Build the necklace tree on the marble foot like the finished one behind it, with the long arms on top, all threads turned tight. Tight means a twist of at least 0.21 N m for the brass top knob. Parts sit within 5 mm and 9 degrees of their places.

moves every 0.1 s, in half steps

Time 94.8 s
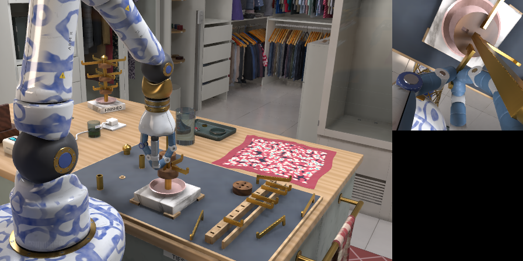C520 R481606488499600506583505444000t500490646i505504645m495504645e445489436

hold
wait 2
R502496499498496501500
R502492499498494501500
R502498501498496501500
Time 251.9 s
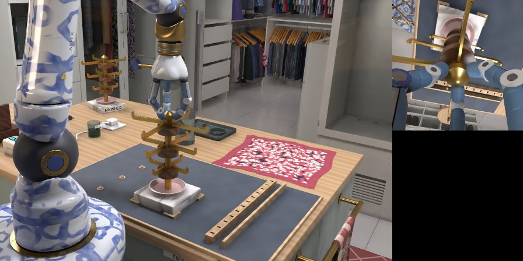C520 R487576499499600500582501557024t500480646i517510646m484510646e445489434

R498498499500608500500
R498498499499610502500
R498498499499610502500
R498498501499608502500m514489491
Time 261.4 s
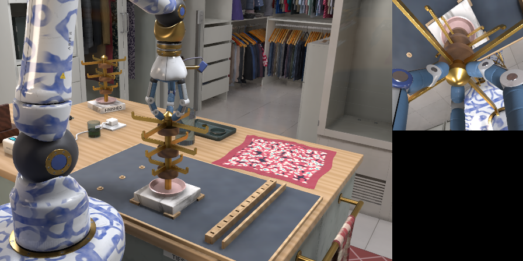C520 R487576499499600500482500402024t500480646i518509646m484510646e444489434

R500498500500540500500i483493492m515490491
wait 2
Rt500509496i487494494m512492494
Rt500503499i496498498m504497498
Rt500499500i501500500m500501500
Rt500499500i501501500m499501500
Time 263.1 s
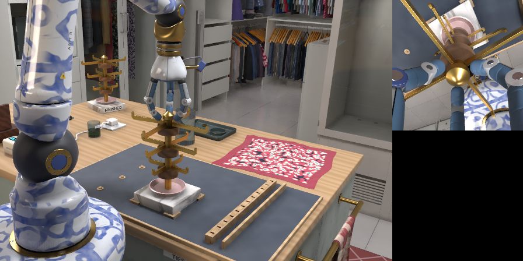C520 R487576499499600500506500400036t500474647i522513647m477513647e445489434

R500498500502392499500
R500498500500390500500
R500500500500390500500
R500500500501390498500
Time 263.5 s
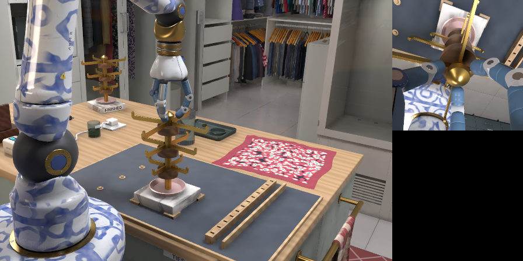C520 R487576499499600500578501437036t500474647i522513647m477513647e445489434

R500500500502390499500
R500500500500392500500
R502500501500392500500
R500500500501390498500
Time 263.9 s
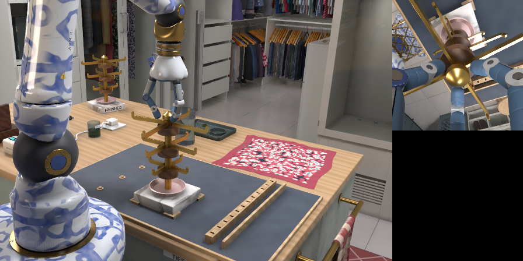C520 R487576499499600500599501515036t500474647i522513647m477513647e445489434

R501498498501390498500
R500498500500392500500
R500500500500392500500
R500500500500390500500
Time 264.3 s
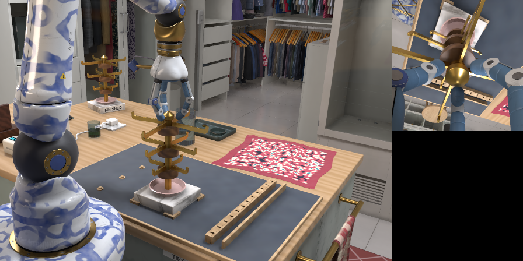C520 R487576499499600500555501583036t500474647i522513647m477513647e445489434

R500500500501390498500
R500500500501392498500
R500500500500392500500
R500500500500392500500
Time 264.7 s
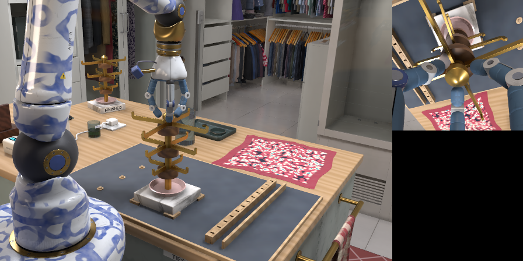C520 R487576499499600500476500597036t500474647i522513647m477513647e445489434

R500500500502390499500
R500498500502390499500
R500498500501392498500
R500500500501392498500
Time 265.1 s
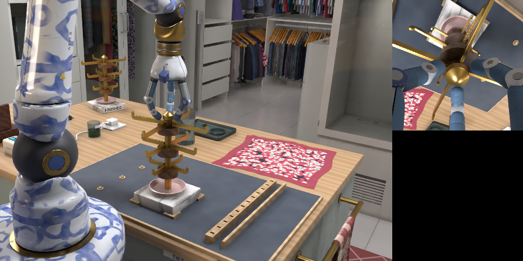C520 R487576499499600501412499547036t500474647i522513647m477513647e445489434

R500500500501392498500
R501500498501392498500
R500500500500390500500
R500500500500390500500
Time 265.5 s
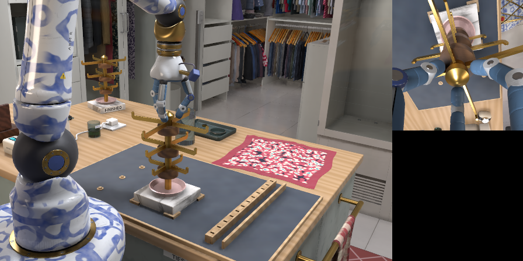C520 R487576499498600500406499467036t500474647i522513647m477513647e445489434

R500500500501398498500
R500500500501438498500
R500498500500478500500
hold
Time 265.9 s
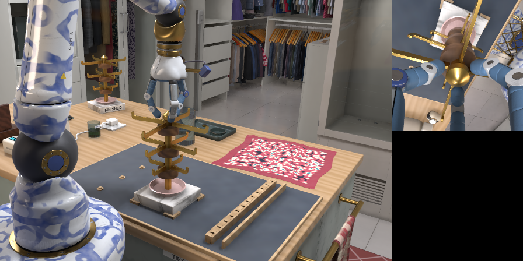C520 R487576499499600500433499426036t500474647i522513647m477513647e445489434

hold
Rt500503500i498499500m503498500
Rt500505500i496497500m505497500
Rt500505500
Rt500505500i496497500m505497500
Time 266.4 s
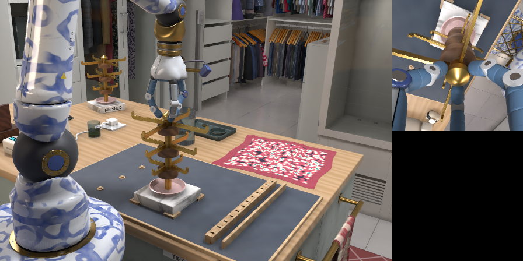C520 R487576499499600500433499426028t500478647i520511647m481511647e445489434

Rt500501500i495498500m505497500
Rt500503499i496498499m504498498
Rt500508496i490495495m510494494
Rt500513494i485491491m516491491
R500500500500508500500t500514494i484491491m517490491
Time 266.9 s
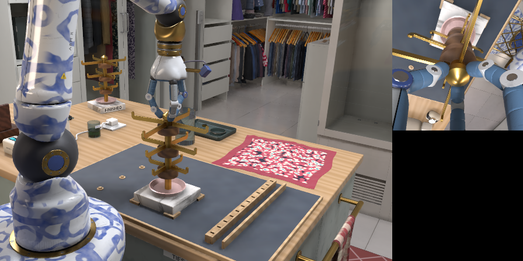C520 R487576499499600500432499427024t500480646i518510646m483510647e445489434

R500500500500546500500t500513494
R500500500500588500500
R500500500500606500500
R500500500499608502500
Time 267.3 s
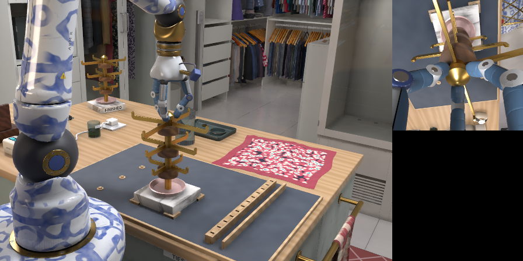C520 R487576499499600500402499482024t500480646i518510646m483510647e445489434

R500500500499610502500
R500500500499610502500
R500500500499608502500
R500500500499608502500
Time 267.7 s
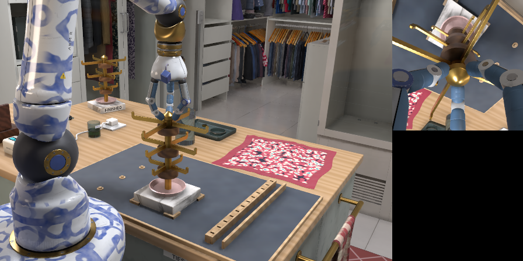C520 R487576499499600501421499561024t500480646i518510646m483510647e445489434

R498500499498608501500
R498500499498610501500
R500500500499610502500
R498500499499610502500
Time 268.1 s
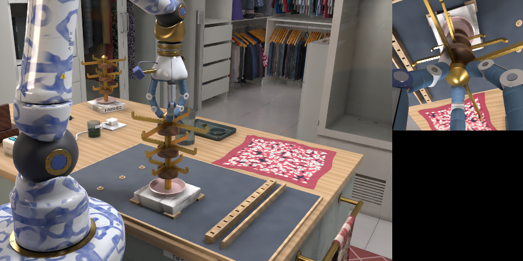C520 R487576499499600500492500600024t500480646i518510646m483510647e445489434

R498500499499608502500
R500500500500608500500
R500500500500610500500
R500500500499610502500m515489491
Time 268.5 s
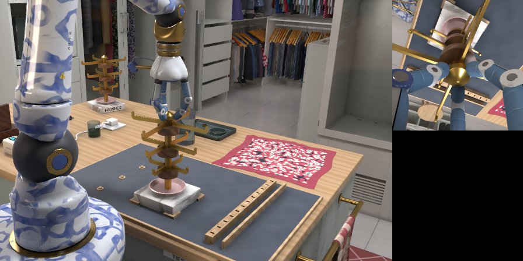C520 R487576499499600500568500573024t500480646i518510646m483510646e444489434

R500500500499610502500
R500500500499608502500
R500500500499610502500
R500500500500610500500
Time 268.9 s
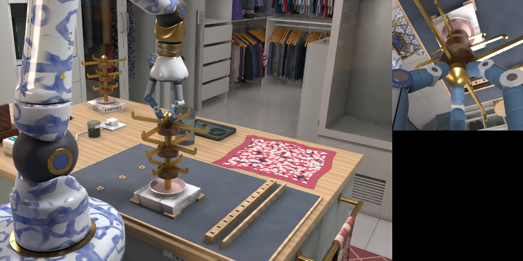C520 R487576499499600500600501499023t500480646i518510646m483510646e445489435

R500500500500608500500
R500500500499610502500
R500500500499610502500
R500500500500608500500
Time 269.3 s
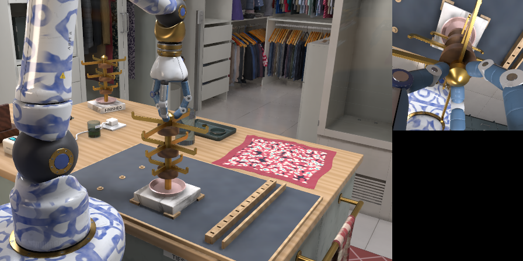C520 R487576499498600500566501425023t500480646i518510646m483510646e444489435

R500500500500608500500
R500500500499610502500
R500500500499610502500
R500500500498602499500
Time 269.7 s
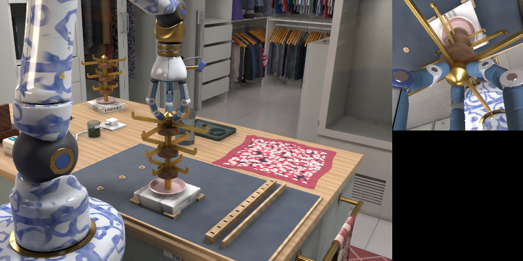C520 R487576499499600500490500401023t500480646i518510646m483510646e444489435

R500498500498564499500
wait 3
Rt500506497i492496496m508494496
Rt500499500i499500500m501500500
Ri501500500m499500500
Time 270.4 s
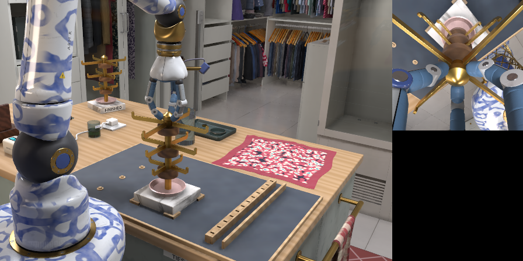C520 R487576499499600500472500404026t500479646i519510647m482510647e444489435

R500500500t500499500i501501500m499501500
Rt500499500i502501500m498501500
Rt500498500i502501500
Rt500497500i503502500m497502500
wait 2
Rt500499500
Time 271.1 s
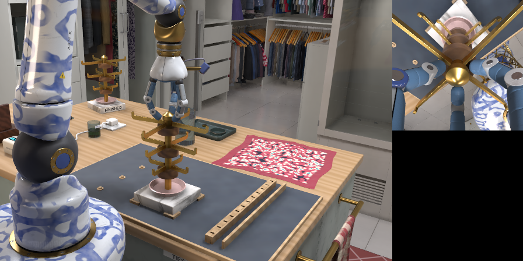C520 R487576499499600500472500404034t500475647i522512647m479512647e444489435

R500500500502476501500m499500500
R500500500502432501500
R500498500501402498500
R500498500501392498500
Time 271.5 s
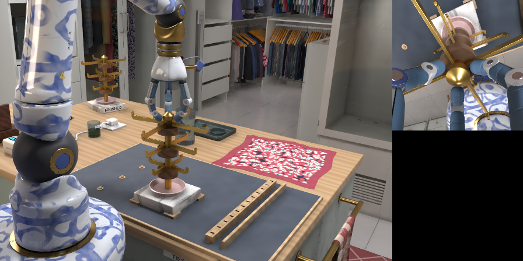C520 R487576499499600500516501401035t500474647i523513647m478513647e444489435

R500500500501390498500
R500500500501392498500
R500500500500392500500
R500500500500390500500
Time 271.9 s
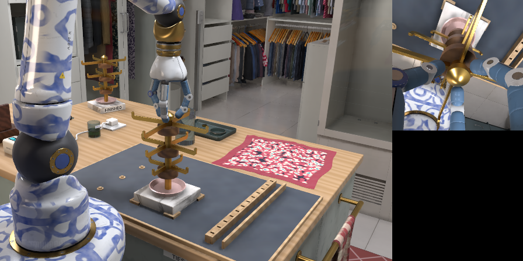C520 R487576499499600500584501445036t500474647i523513647m478513647e444489435

R502500501500390500500
R500500500502390501500
R500500500502392499500
R501498498501392498500
